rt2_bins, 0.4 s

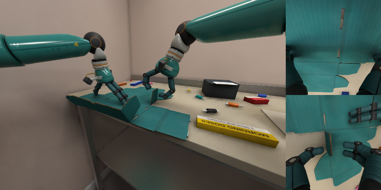R 564 136 43, -7 43 -90, 13 90 42, 44, tips 0 -31 130, 12 29 130, -12 30 131. L 518 331 -2, 15 -4 -99, 17 99 -1, 126, tips 0 102 125, 12 -103 128, -12 -102 129. Base. Head 22 19. Camera 190 34 162, 88 35 -32, 37 -93 0

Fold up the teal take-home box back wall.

0 128 118 118 138 153 143 166 128 128 128 128 128 128 128 128 128 128 128 128 128 128 128 0 128 128 128 128 128 128 128 128 128 128 128 128 128 128
